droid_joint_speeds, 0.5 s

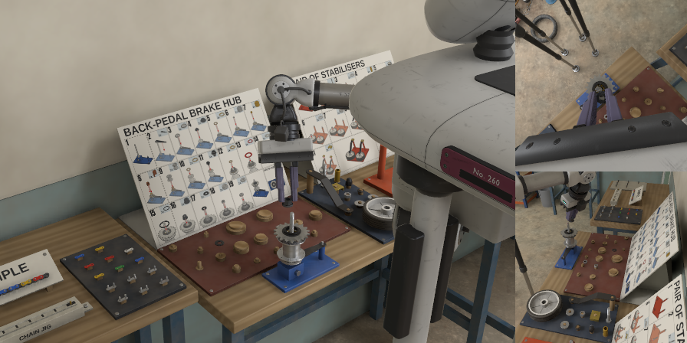R joints 59 97 -86 109 -57 97 -102, 624 9 191, -39 18 -90, 43 90 0, 16. Torso joints 658. Camera -442 791 948, 74 -49 -47, -55 -84 1

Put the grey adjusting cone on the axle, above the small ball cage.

[0.06, -0.02, 0.00, 0.13, -0.01, -0.04, 0.06, 0.90, 0.000]
